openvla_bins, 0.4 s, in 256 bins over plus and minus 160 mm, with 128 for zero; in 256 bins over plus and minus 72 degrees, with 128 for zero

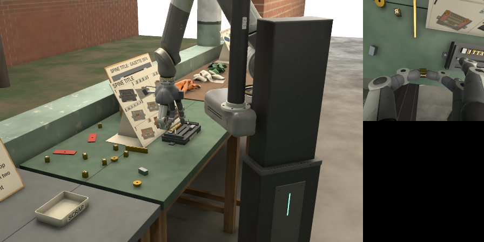R -55 22 1503, -1 94 34, 33 -32 89, 12, tips 0 -19 157, 30 94 177, 0 16 160, -30 95 176. Base. Camera 1462, 0 -94 -35

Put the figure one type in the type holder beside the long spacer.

165 118 200 127 204 158 0 128 128 128 128 128 128 128 128 128 128 128 128 128 128 128
